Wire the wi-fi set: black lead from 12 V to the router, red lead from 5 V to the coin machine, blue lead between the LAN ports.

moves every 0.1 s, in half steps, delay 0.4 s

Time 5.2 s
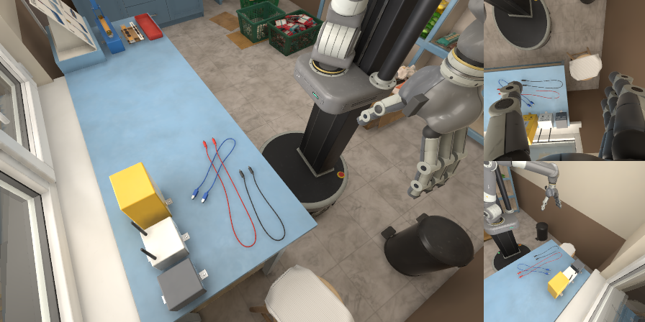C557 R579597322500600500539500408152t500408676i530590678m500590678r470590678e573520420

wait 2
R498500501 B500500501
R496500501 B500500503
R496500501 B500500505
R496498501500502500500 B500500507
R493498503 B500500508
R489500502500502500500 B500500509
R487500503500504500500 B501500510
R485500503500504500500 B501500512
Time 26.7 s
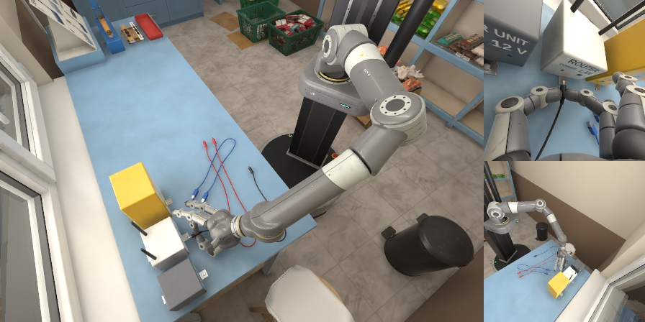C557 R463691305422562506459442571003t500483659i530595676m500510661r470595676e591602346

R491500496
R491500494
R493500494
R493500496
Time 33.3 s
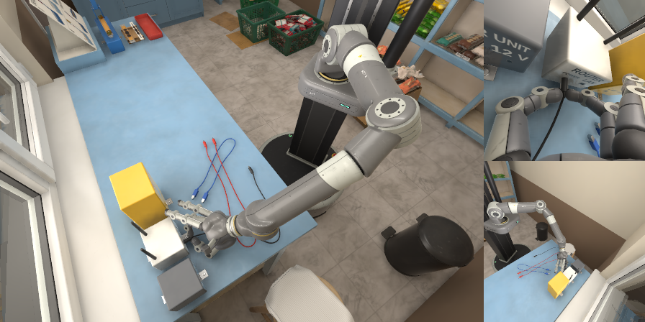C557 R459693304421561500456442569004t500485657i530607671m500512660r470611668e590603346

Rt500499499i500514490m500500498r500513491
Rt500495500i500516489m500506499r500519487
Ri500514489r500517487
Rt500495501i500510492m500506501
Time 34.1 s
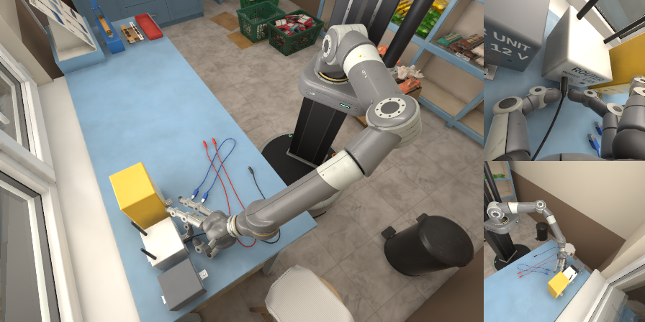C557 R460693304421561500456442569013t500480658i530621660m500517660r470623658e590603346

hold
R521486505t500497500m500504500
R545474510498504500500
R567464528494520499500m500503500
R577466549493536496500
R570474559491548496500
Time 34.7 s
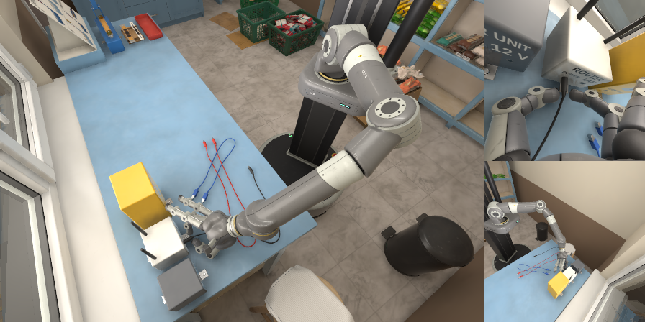C557 R461692304421561500456443569016t500479658i530625657m500519660r470624657e592602346

R557486564487556495500
R548492568487560495500
R548494568486560497500e508498502
R550496569486562499500
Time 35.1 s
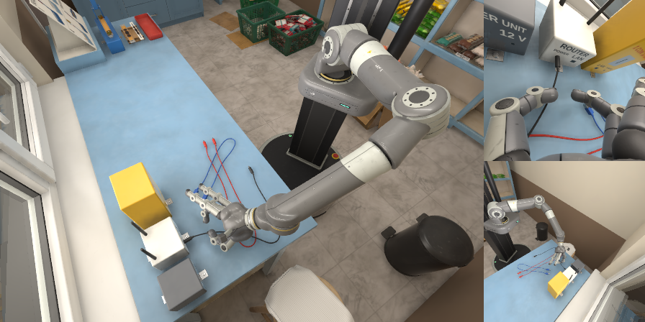C557 R477685314424563514472448581021t500477657i530625657m500522660r470624657e605597349

R548498568487562501500
R546504568489560504500
R548508568489560504500
R548512568488560506500
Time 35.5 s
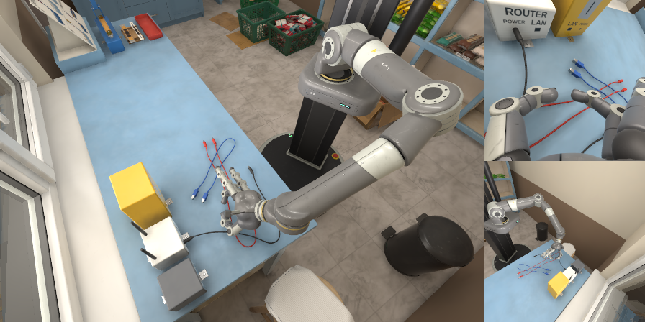C557 R488684329437568537510459591021t500477657i530625657m500522660r470624657e609596349

R546514568488560507500
R548516568490560510500
R546516566490558510500
R540514557492550508500
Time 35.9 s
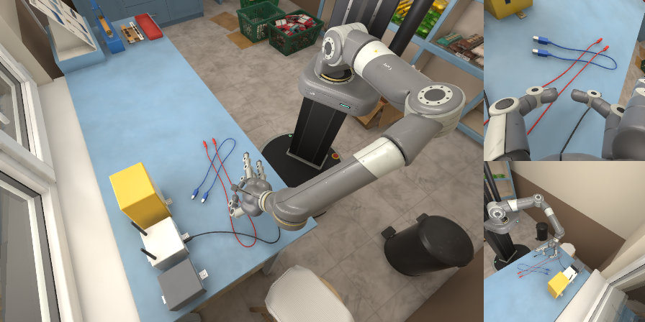C557 R499685344455571554550470581021t500477657i530625657m500522660r470624657e611598349

R530512546497540505500
R521508532499528504500
R513504522500518502500
R506502510
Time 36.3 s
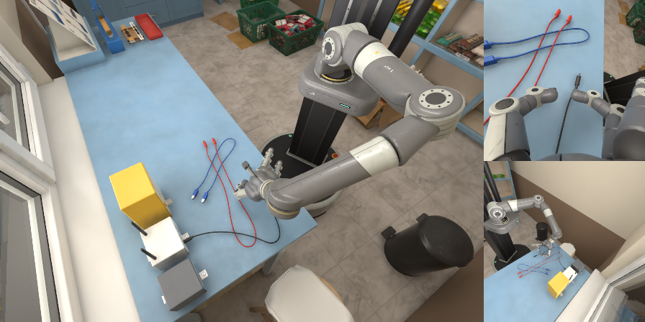C557 R509689358474573563581481555021t500477657i530625657m500522660r470624657e612601349

R501502502500502500500
R500500500
hold
hold
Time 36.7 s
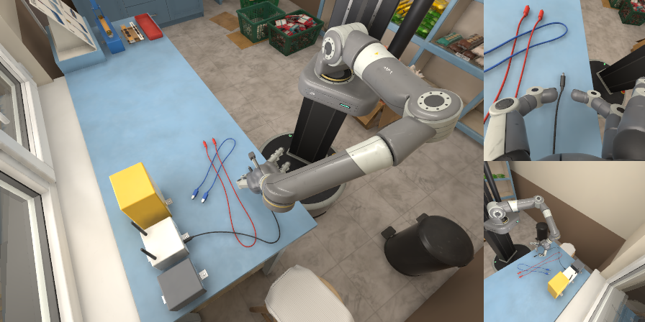C557 R513690363482573566589484543021t500477657i530625657m500522660r470624657e611602349

hold
R498508508500502500500
R494518517
R490526524
R490528526
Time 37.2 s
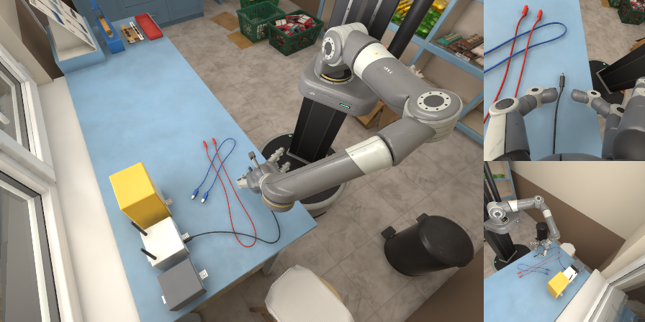C557 R513690363482573566589484543021t500477657i530625657m500522660r470624657e611602349

R491524522
R492520517
R495514513
R496508507
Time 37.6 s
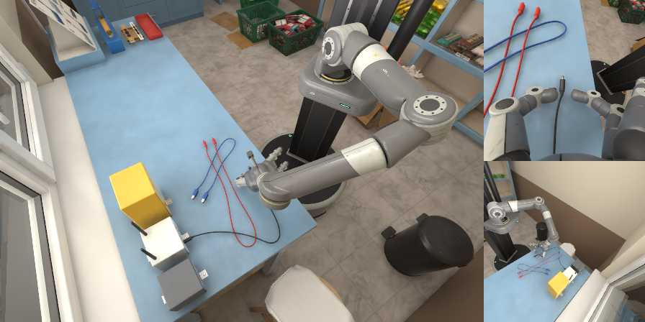C557 R511695368483573566589483542021t500477657i530625657m500522660r470624657e610605348

hold
hold
hold
Rt500506500m500495500
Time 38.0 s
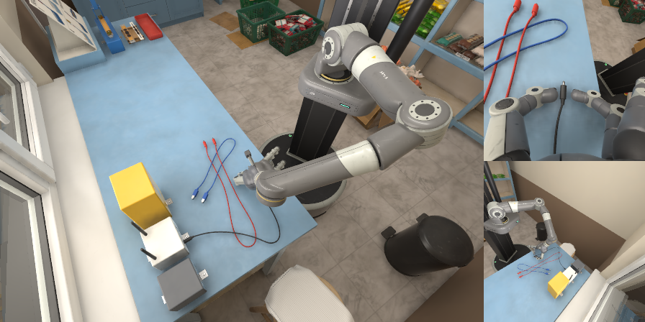C557 R510698371482573566589484542021t500477657i530625657m500522660r470624657e609607348

hold
Rm500495500
Rt500504500m500495500
Rm500495500
Rt500503500m500495500
Rt500503500m500495500
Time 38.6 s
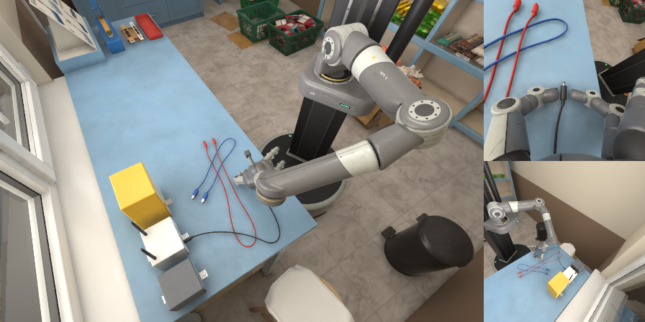C557 R510698371482573566589484542013t500481658i530625657m500518660r470624657e609607348

Rt500504500m500495500
Rt500500499m500498499
R500502502t500501498i500497502m500495496r500498502
R500504502i500493506r500493506
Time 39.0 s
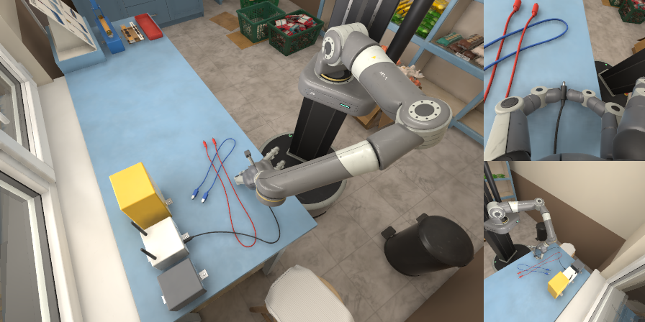C557 R510698371482573566589484542005t500484658i530625657m500512660r470624657e609607348

Rt500503498i500493506m500494497r500492506
Ri500492506r500492507
R500502500i500492506r500492506
Ri500492506r500492505
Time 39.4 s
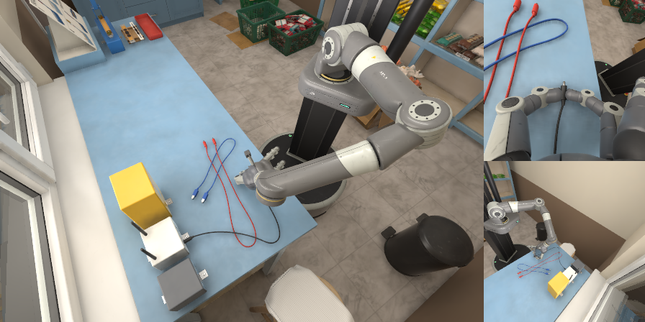C557 R510698371482573566589484542004t500484658i530623659m500512660r470624658e609607348

R500504500i500492505r500493505
Ri500493505r500494504
Rr500494504
Ri500496502r500497502
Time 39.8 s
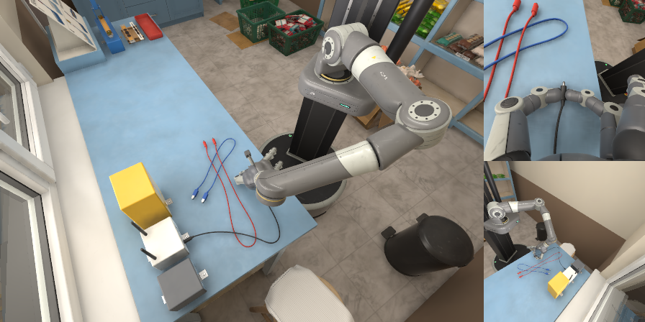C557 R510699371482573566589484542004t500484658i530613666m500512660r470613666e609607348

Ri500499500r500498501
hold
Rt500503499i500498501
Ri500496502r500499500
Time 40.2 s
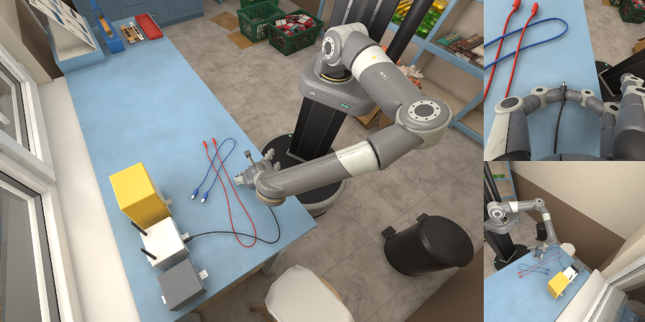C557 R510699371482573566589484542004t500484657i530606671m500512660r470606671e609608348

hold
Ri500497501r500498501
Ri500498501r500496502
hold
R500494500t500506497i500503499m500490494r500501499
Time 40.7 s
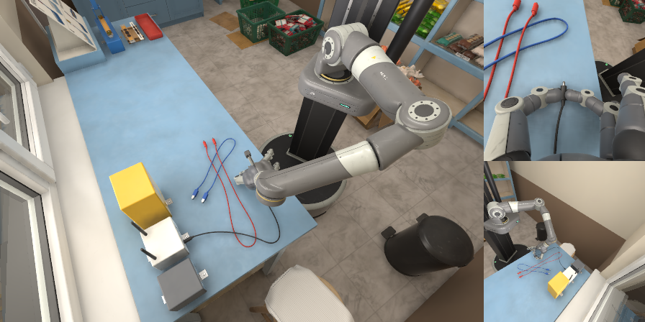C557 R510699371482573566589484542004t500484657i530600673m500511660r470603672e609608348

R500482500t500511495m500483490r500502499
R498468491500496498500t500512493i500499500m500481488r500499500
R493458476501486496500i500496502r500496502
R486460456503472495500t500512493i500496502r500494503
R477470437506460491500t500513492i500495502m500479486
R474480424507454489500m500478486r500497502
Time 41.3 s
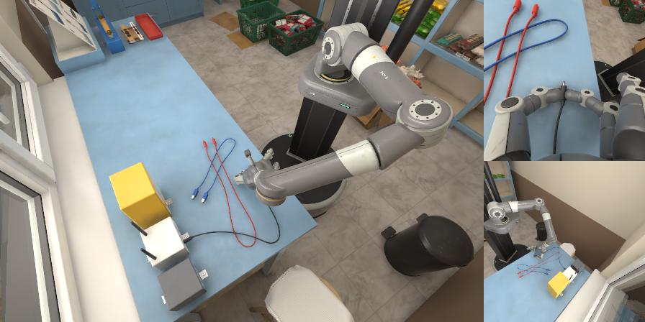C557 R510696371482573566589483543004t500485658i530603673m500511660r470602673e610605348

R473488420507452489500m500478485r500498501
R475492422509450490500t500514491i500499501r500498501
R475492422510450492500
R473492422510452494500
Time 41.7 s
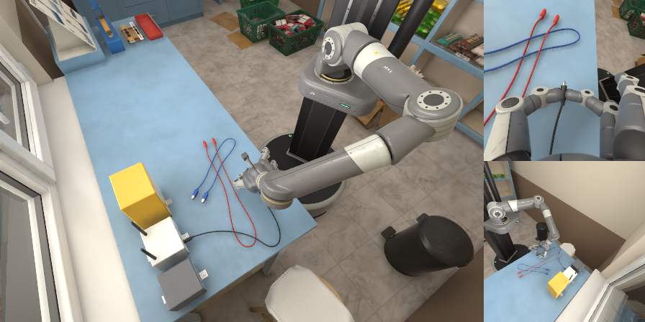C557 R506688359471573562575477562004t500485658i530597675m500512660r470597675e611600349

R473494422510452494500
R475498422510450494500
R475500422511450496500
R475502420511450496500
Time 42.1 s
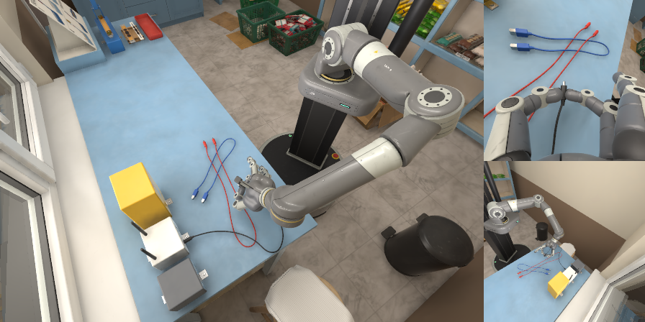C557 R499686339453571552542466584004t500485658i530595676m500512661r470595676e610599349

R473506420511450498500
R473506422510450500500
R473506422512450501500
R471508421512450503500
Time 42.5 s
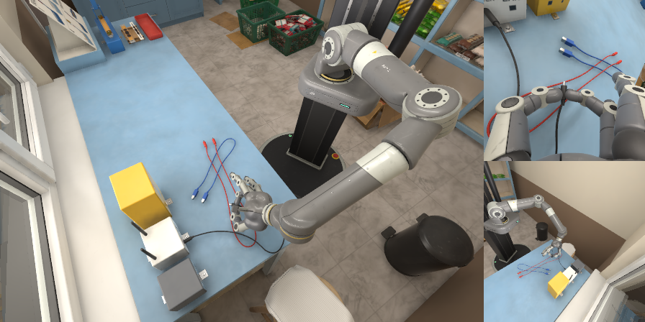C557 R494686324440569540511457590004t500485658i530595676m500512661r470595676e609600349

R465512418512452503500
R462514424507458504500
R459514439503470503500
R461512456501482502500
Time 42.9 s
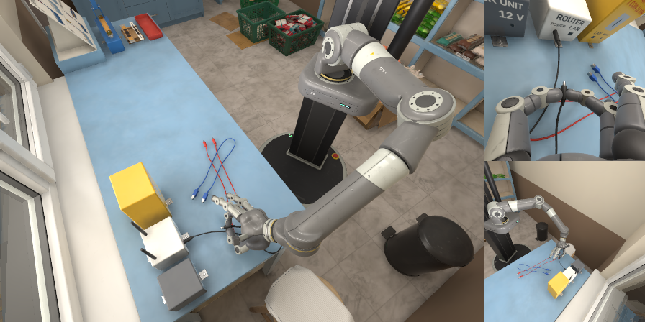C557 R487687306429566522478448583004t500485658i530595676m500512661r470595676e606602348

R464512471
R472510481500496500500
R480508489
R489504493
